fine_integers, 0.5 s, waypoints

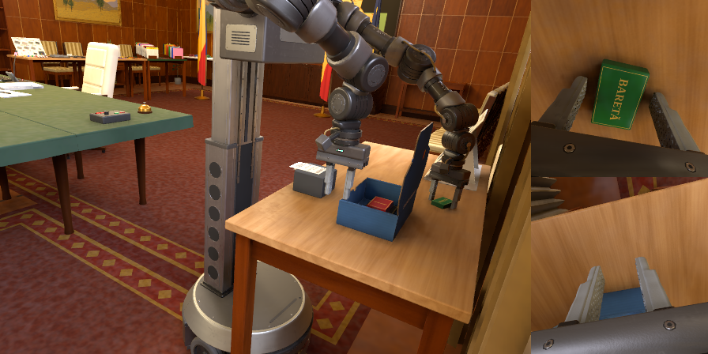R 450 -264 152, 0 0 -100, -99 -10 0, 35. L 603 254 16, 1 0 -100, -95 30 -1, 69. Base. Camera 781 -1012 469, -55 76 -35, 79 61 7
44951,-26412,15212,-23289,21069,-58,3522,60269,25377,1603,-18570,25306,-98,6870,0,0,0

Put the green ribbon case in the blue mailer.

44926,-26343,15240,-23290,21072,-67,3522,60243,25415,1604,-18566,25294,-111,4366,0,1,0
